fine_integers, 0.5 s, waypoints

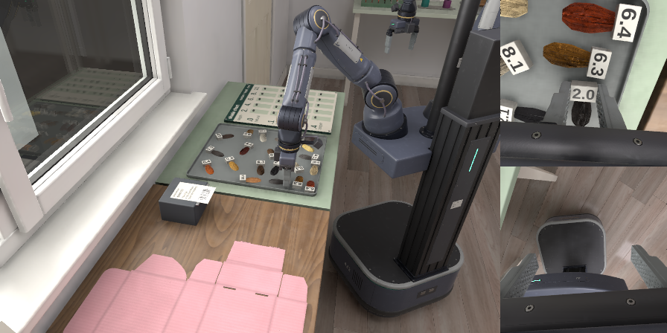R 361 -108 241, 0 0 -100, 0 -100 0, 110. L -45 587 21, 0 0 -100, -86 51 0, 29. Base. Camera -992 1068 815, 77 -29 -58, -35 -94 0
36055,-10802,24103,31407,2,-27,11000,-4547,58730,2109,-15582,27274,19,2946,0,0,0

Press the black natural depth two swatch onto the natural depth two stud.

36059,-10808,24102,31423,2,-48,11000,-1853,58333,6782,-13360,28446,12,1946,0,2,1
